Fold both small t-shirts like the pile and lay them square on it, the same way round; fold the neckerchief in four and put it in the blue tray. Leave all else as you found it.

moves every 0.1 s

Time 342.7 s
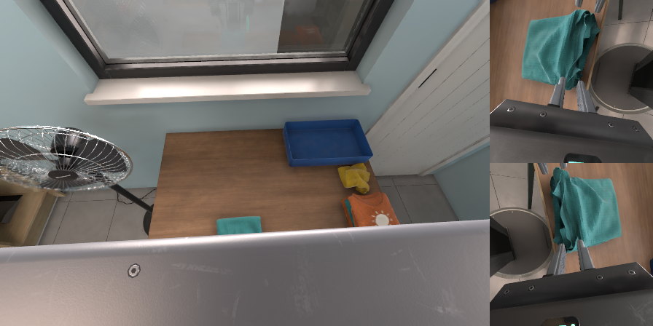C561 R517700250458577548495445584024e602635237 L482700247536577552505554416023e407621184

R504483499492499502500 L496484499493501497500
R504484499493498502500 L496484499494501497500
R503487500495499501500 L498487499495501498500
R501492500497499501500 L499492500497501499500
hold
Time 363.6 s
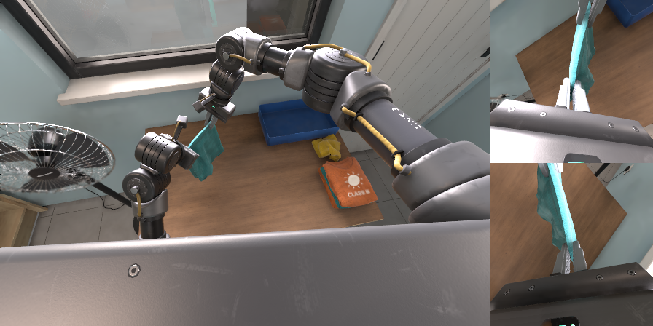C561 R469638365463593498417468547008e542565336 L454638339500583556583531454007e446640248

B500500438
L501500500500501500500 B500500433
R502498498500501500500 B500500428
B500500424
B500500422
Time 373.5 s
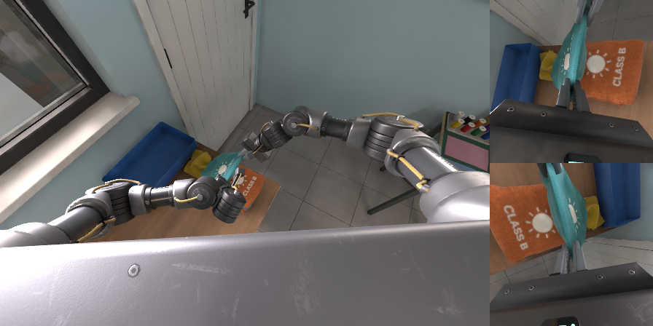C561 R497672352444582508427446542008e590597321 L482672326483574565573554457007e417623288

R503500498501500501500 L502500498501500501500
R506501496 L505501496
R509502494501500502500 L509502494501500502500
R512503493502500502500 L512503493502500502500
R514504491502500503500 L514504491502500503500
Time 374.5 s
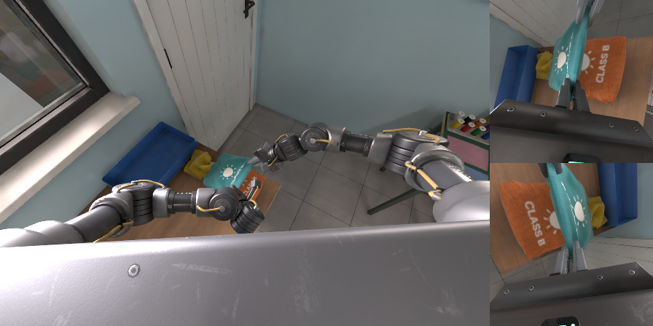C561 R507675346438578512431439539008e604601312 L492676320478569569569561460007e431625289

R514509492502500503500 L514508491501500503500
R514510492502500504500 L514509492502500503500
R513510492502500504500 L513510492502500503500
R512512493502500503500 L511512493502500504500
R510513494502500503500 L510513493502500504500
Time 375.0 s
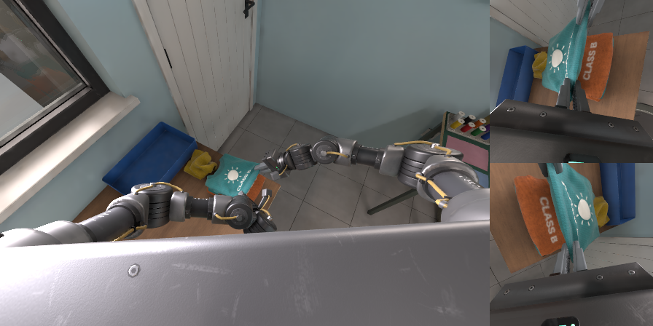C561 R514681341434573515435434537008e611604305 L499681316474565571565566463007e442626288

R509515495502500503500 L509514494502500503500
R507515495502500504500 L507515495501500503500
R505515497 L505515497501500502500
R504513498501501502500 L504513498501500502500
R501510499 L501510499
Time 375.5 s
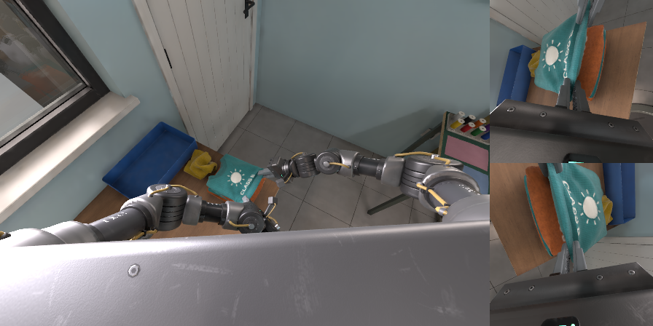C561 R518688340430569517439430535008e613608300 L502688314471562573562571465007e450625287

R500507499 L500507499
hold
R500501500 L500501500
hold
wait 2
R501501499 L501501499
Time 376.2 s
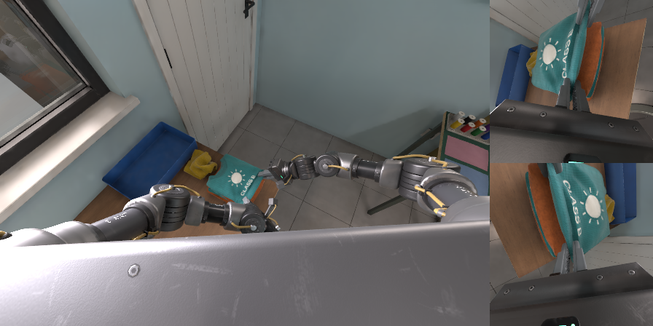C561 R518690340430569517439429536008e612609299 L503690314471562573561571465007e452625287

R502501499500500500513 L502501498500500500514
hold
R501498499 L501498499
R500497499 L500497500
R500497500 L500497500
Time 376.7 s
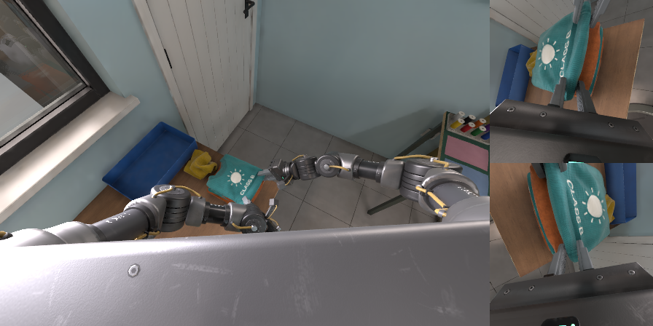C561 R518690339430569517439429536021e613609299 L503690313471562573561571465021e452625287

R500499500 L500499500
R501501499 L501501499500501500500
R505500496500499500500 L505500497
R509498494 L510498495501501500500
R512496493 L512496493501502499500
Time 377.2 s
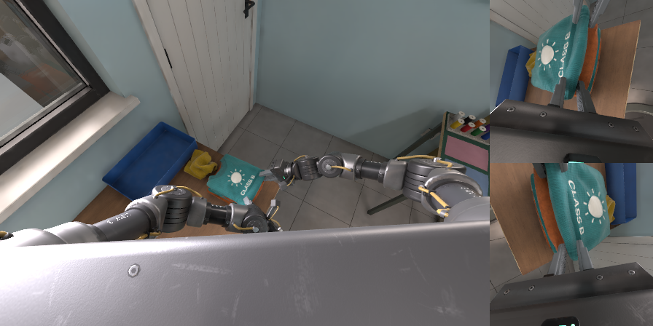C561 R520690338430569517439429535021e615608298 L505690312471561573561571465021e454625286

R512495493 L512495492502502499500
R512494495 L510494492502502499500
R511493496 L509493492502502499500
R510492497499500499500 L508492493502503497500
R508490497e509489503 L506491494502504496500
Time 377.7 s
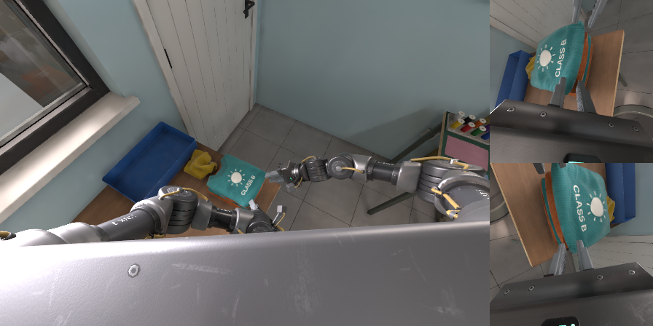C561 R526686335430570516438430535021e620605296 L510686308476560577561570464021e457625286

R507489499499500498500e508488505 L504489495502504495500
R506488500498500497500e507489504 L502488495502504495500
R504490501 L502490496502503496500
R502493501499500499500 L501493497501502498500
R501496500
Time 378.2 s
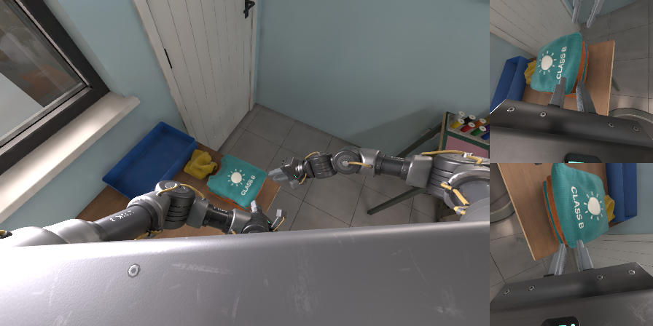C561 R529682335432572515436432537021e624601298 L512681306485559580564567463021e455624288

hold
hold
hold
L498499503500501499500
L497498507500502498500
L494497515500503497500
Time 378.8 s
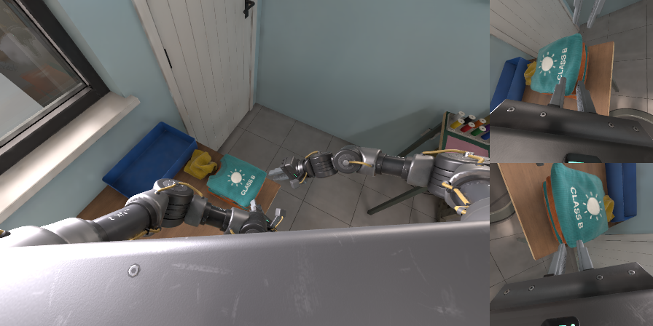C561 R529681335432572515436433537021e624600298 L511681307487559580564566462021e453623290

L491496522499504497500
L487494530498505495500
L484494535497506494503
L480493539496507494500
L478494539494507495504
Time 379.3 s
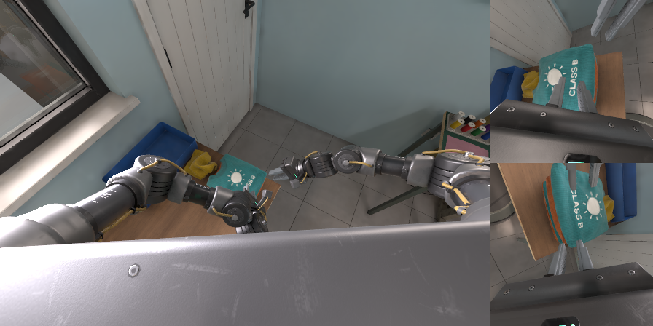C561 R529681335432572515436433537021e624600298 L505678322499562578566559453024e441613304

R500500500 L474494538492506495500
L472495536490505496500e466461528
L469497533489503497500e466465521
L466499531487501498503e463471514
L463501527486498499500e462481505
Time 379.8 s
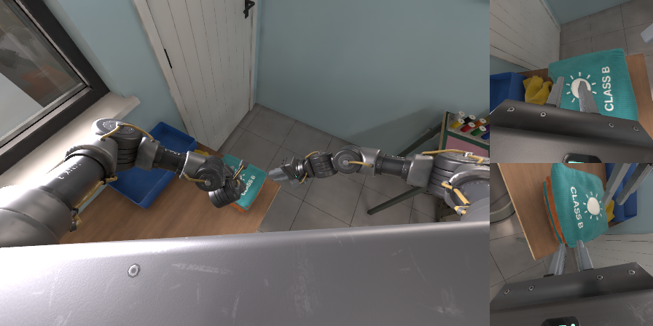C561 R529681335432572515436433537021e624600298 L492676338509573568565547441028e424595316

L461502525486496500500e464485501
L461503521486495500500e471488499
L463503519486493500503e477489500
L464503516486492501500e482490500
L466502514487491501500e487491500
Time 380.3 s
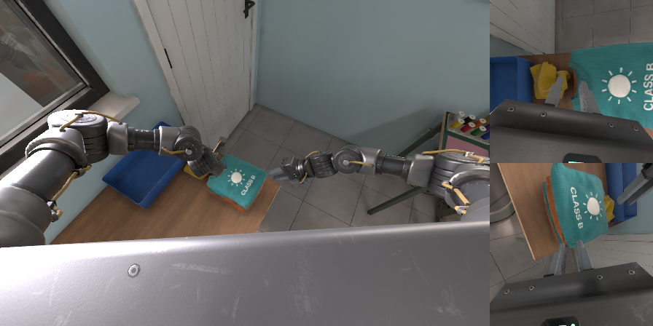C561 R529681335432572515436433537021e624600298 L471678350504588547572530437031e410589316

L466501512487490501500e489490501
L467500510488489500500e491490502
L469498508489489500500
L472496507490490500503
L477495506491491500500
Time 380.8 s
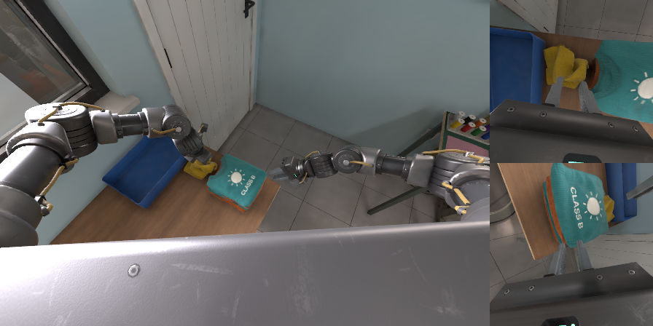C561 R529681335432572515436433537021e624600298 L455677355497596528582518446031e404584316

L483496504493492500500
L488497502495495500500
L492498501497497500500
hold
hold
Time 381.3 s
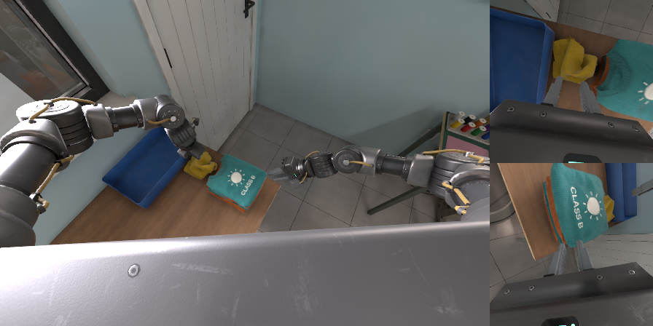C561 R529681335432572515436433537021e624600298 L449676356495598520587514452034e403582317

hold
L497505499502499501500
L493510498504499501500
L488517496507499501500
L484521494510498502500
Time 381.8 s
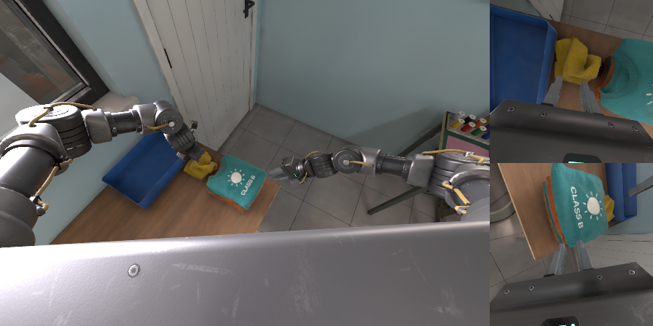C561 R529681335432572515436433537021e623600298 L446680355494597525587517454034e401585314

L483524493511498502500
L482524493511498502500
L483524494511498501500e486513484
L483524494511498502500
L486519496509499502500
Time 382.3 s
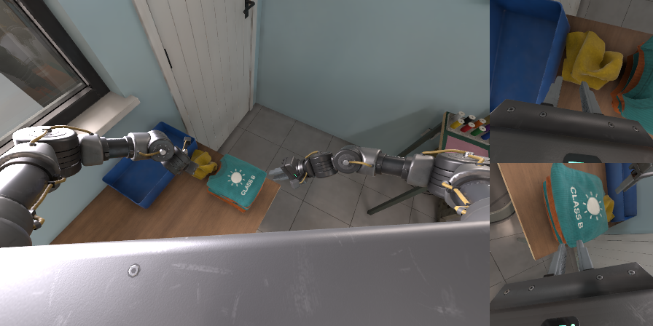C561 R529681335432572515436433537021e624600298 L439691353490591540588527461034e394592307

L489514496507499501500
L495507498
L499503499
hold
L500500500
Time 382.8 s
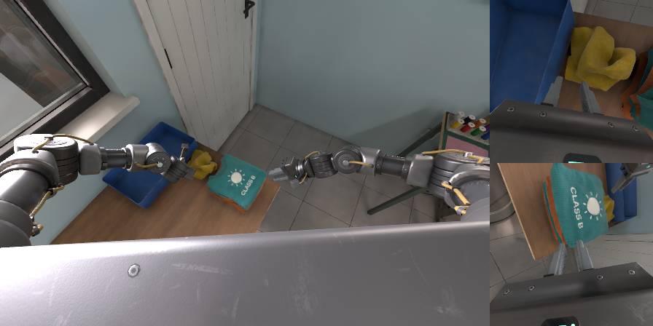C561 R529681335432572515436433537021e624600298 L435696351488587547588532464034e393595304

hold
hold
L500500500501499499500
L501500500501497497500
L501500499501496495500
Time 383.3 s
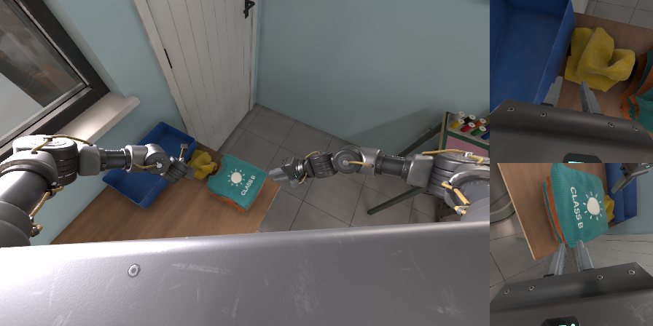C561 R529681335432572515436433537021e624600298 L435696351489587548590530467034e392595304

L502500499500494493500
L502501498501492491500
L503501498501490489500
L503501497501488487500
L503501498501487486497e490503490
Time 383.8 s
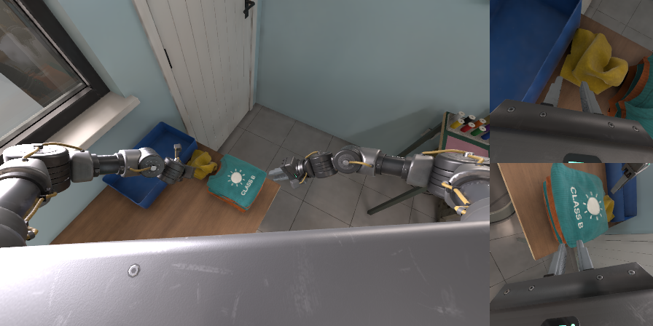C561 R529681335432572515436433537021e624600298 L436697350497588548598513483034e388597299

L504501498502487486500
L503501497502487486500
L504501497502487486500
L504500497502487485500
L504500497502487485500
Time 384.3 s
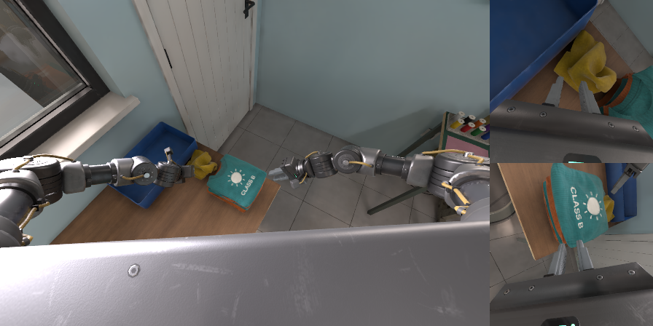C561 R529681335432572515436433537021e624600298 L438697349507586551599488506031e383600293

L504501496502487485500
L504501497502487486500e494506488
L503501498501487486497
L503501498501487485500
L501502499502487485500
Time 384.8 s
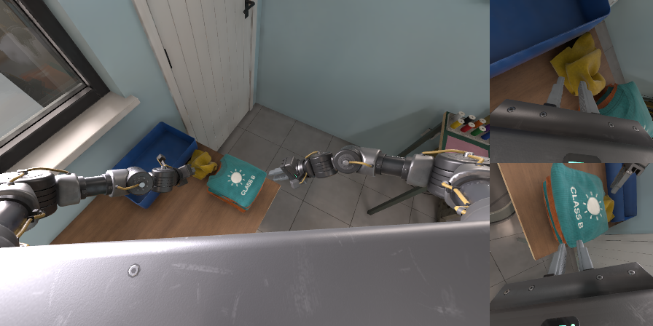C561 R529681335432572515436433537021e624600298 L440698348516582556589463528028e380603286

L500502499502487486500
L501502500502487486500
L502503501502487485500
L501504500502487485500
L500504500502487486500e501509489
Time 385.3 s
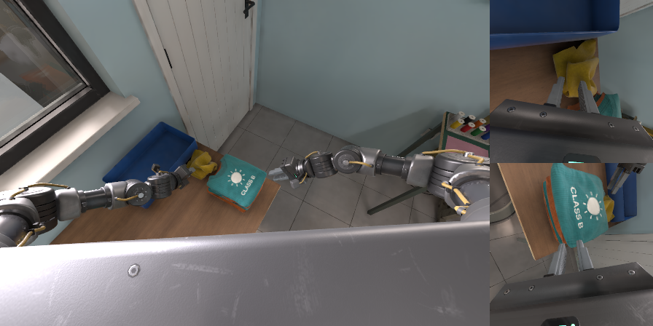C561 R529681335432572515436433537021e624600298 L440699348522575563568442545028e380609279

L500504501502487486497
L500504503502487486500
L498505503501487486500
L498505504501487486500
L497505505502488486500
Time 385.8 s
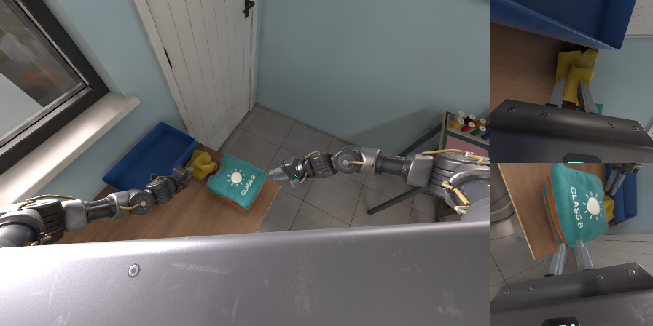C561 R529681335432572515436433537021e624600298 L440702350525567570540427556025e382614273

L497505504502489488500
L497505503501491490500
L498503503501492492500
L498502503501494494500
L499502502501496496500
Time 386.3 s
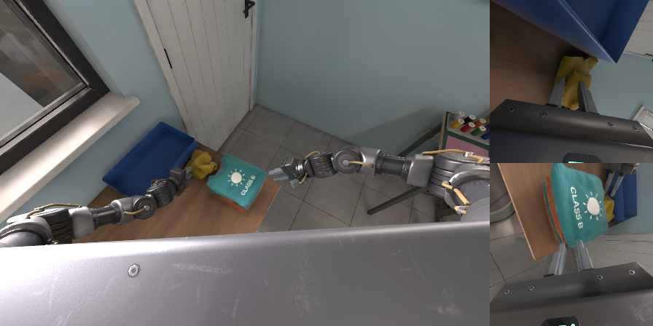C561 R529681335432572515436433537021e624600298 L439703351524562575521422559025e385618269

hold
hold
hold
L500501501
L500502502
L500503505
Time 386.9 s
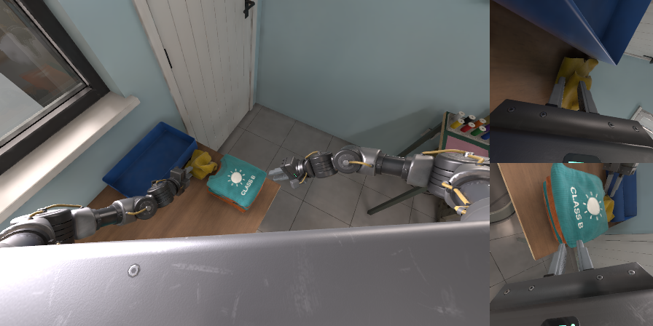C561 R529681335432572515436433537021e624600298 L439704352524561575519421558025e386619269

L499504507
L499504508e504499508
L500503508e504499508
L501502508
L502501508499500499500
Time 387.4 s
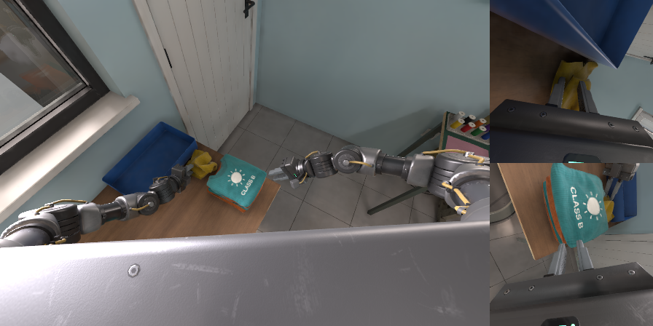C561 R529681335432572515436433537021e624600298 L439706356524561575519421558025e388619272

L502500508
L502500508500500500500
L502500506
L502500504
hold
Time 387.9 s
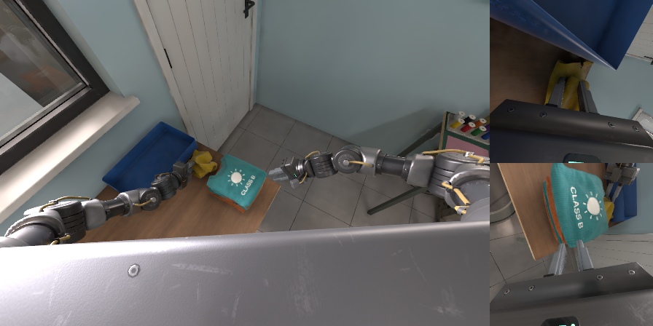C561 R529681335432572515436433537021e624600298 L440706359524562575519421559025e390620274

hold
L500500500
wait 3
L500500501497500502500
L500501501493499505503
L500501503490498507500
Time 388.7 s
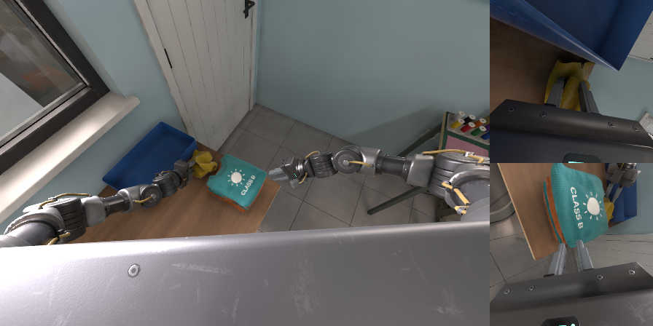C561 R529681335432572515436433537021e624600298 L440706360521567571522426563028e390619276

L500501503488498509500e503495510
L500501503486499510500e507498509
L500501502486499509500
L500501502488499508500e511502508
L500501502491499507503e512505504
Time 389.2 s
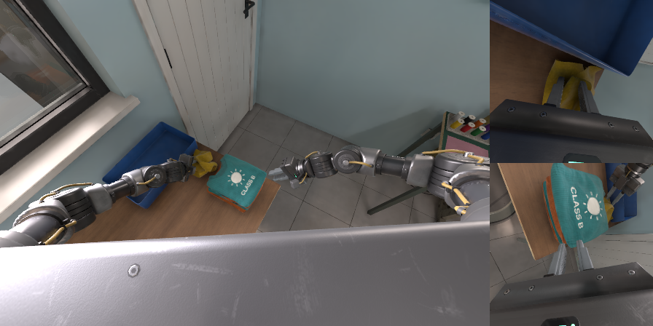C561 R529681335432572515436433537021e624600298 L440707361509583555530445578028e393618281

L500502500494499504503
L499501499498500501495
L499501499500500500500
L499502499500500500490
L500502499
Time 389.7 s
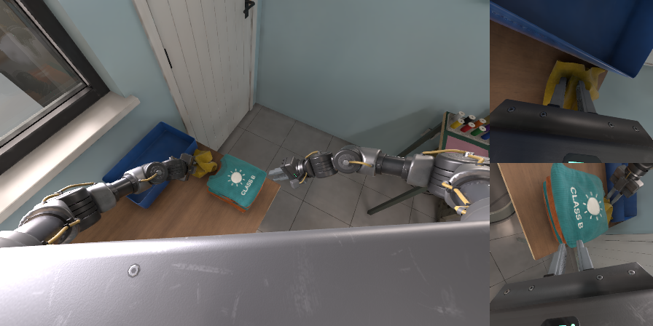C561 R529681335432572515436433537021e624600298 L439708361507585553531448580021e396619281

L500501499500500500494
L499501499
L499501499500500500495
L499502498
L499501498500500500497
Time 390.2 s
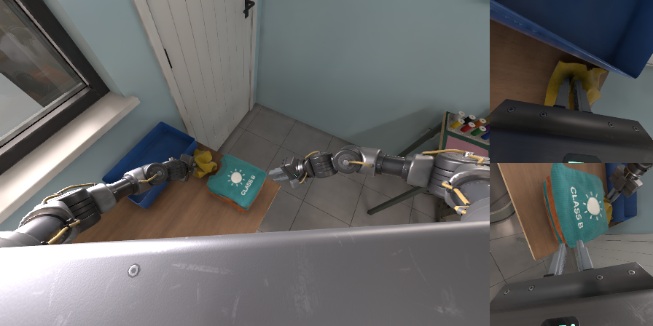C561 R529681335432572515436433537021e624600298 L439709360507585553531448580004e396619281

L499501499
L500501499
L500501499500500500495
hold
L500500500
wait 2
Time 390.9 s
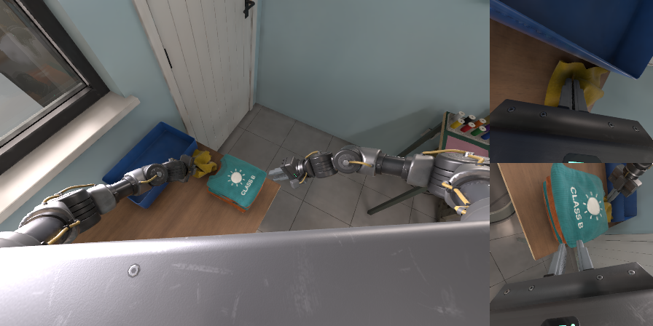C561 R529681335432572515436433537021e624600298 L439709360507585553531448580002e395619280

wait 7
L500497500
L500494499500502501500
L500488498500504503500
L501482498500505504500
L501474498501507505500
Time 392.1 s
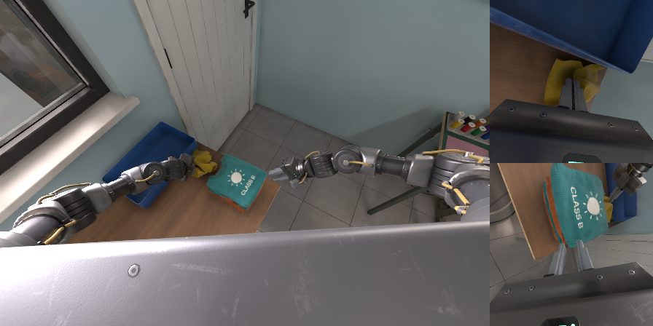C561 R529681335432572515436433537021e624600298 L439704359506585552536449578002e393618280

L501470498501509506500
L502468498500512507500e484484507
L502468498500514508500e486482510
L502469498500515510500e488483510
L502472498500515510500e491485510
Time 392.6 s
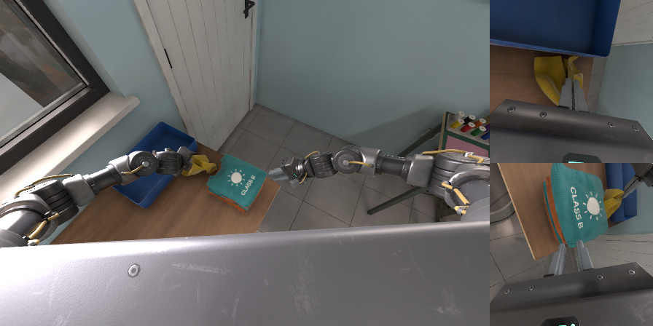C561 R529681335432572515436433537021e624600298 L440689358506585552558455568002e385611283

L502474498500515510500e492486510
L502475499500515510500e494486510
L502476498501515510500e495486511
L501477499501515510500
L501477499500515510500
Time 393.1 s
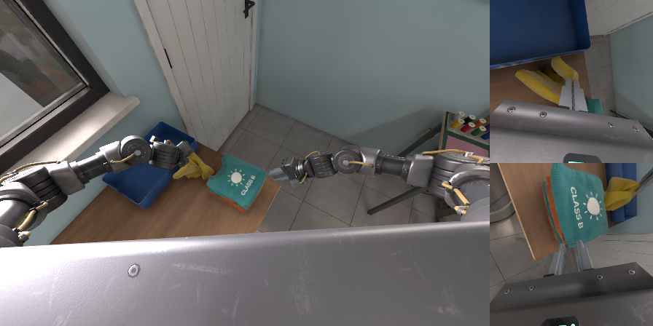C561 R529681335432572515436433537021e624600298 L441676357504585552580466549002e382603288

L502476499500515510500
L502475498500515510500
L502474498500515510500
L502472498500515510500
L502471498500515510500
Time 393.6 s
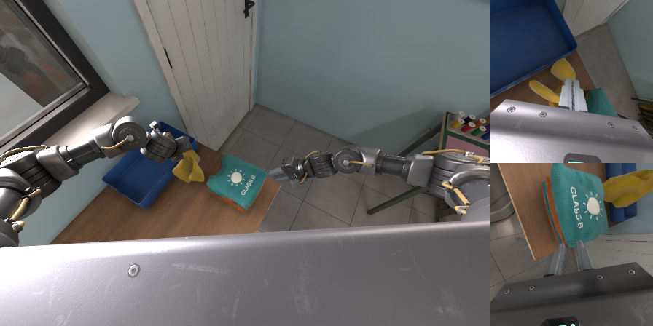C561 R529681335432572515436433537021e624600298 L442663356503586551595481525002e381596294

L501470498501515510500e502479517
L501469498501515510500e501476518
L501469497500515510500e502469522
L501468496500515510500e503461524
L501467496500515510500e503455524
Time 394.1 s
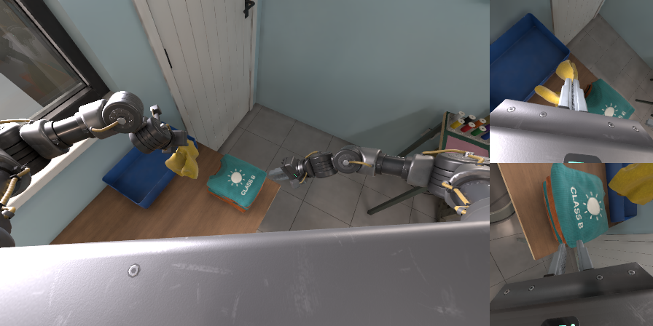C561 R529681335432572515436433537021e624600298 L442647355502585552600498499002e381583303

L501466495500514510500e504449524
L500464494500513509500e504447521
L499463493499511508500e504448517
L499464491499510507500e505448513
L499467491499508506500e505449510
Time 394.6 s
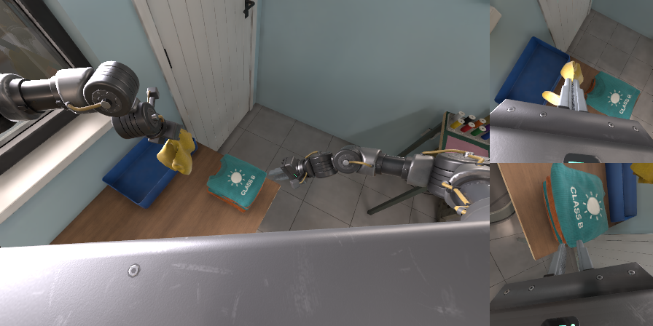C561 R529681335432572515436433537021e624600298 L442629352501585552596513477002e383558312

L499473492500506504500e504455507
L499478494500505503500e504462504
L499486495499504502500e502474501
L499490498499502502500e502479500
L499496498500501501500
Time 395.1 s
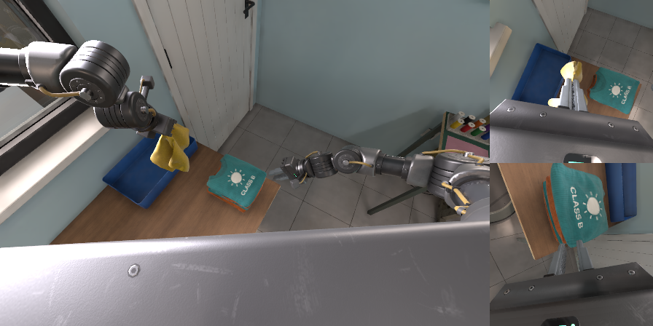C561 R529681336432572515436433537021e624600298 L441619349500585552593518469002e384541314

hold
hold
hold
hold
hold
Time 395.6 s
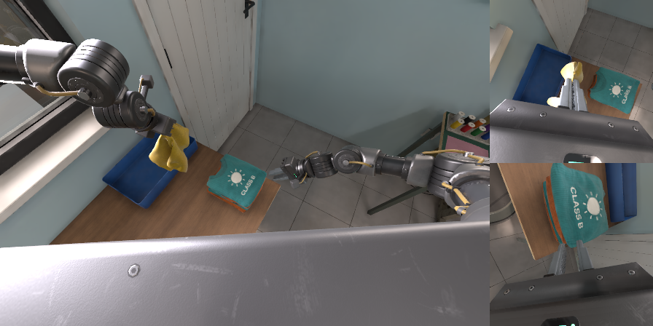C561 R529681335432572515436433537021e624600298 L441619349500585552593519469002e385539314

hold
hold
hold
hold
hold
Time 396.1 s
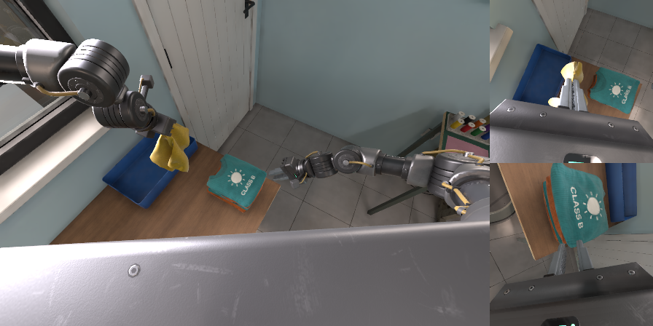C561 R529681335432572515436433537021e624600298 L441619349500585552593519469002e385539314

hold
hold
hold
R501499498499501499500
R502497496498503499500
R504494492495506499500
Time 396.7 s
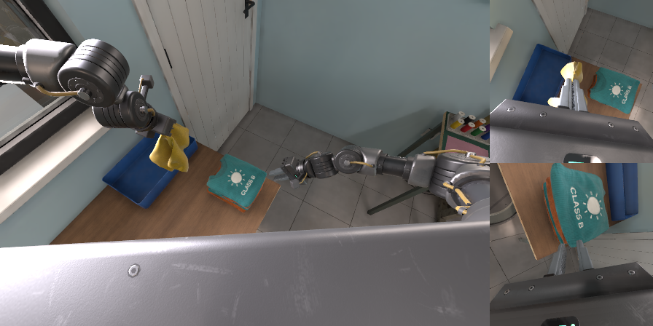C561 R530680334434573515437434540021e624600297 L441619349500585552593519469002e385539314

R506492487492509499503
R508490484491512499500
R509490482490514499504
R509490482489515499500
R509491481489515499500
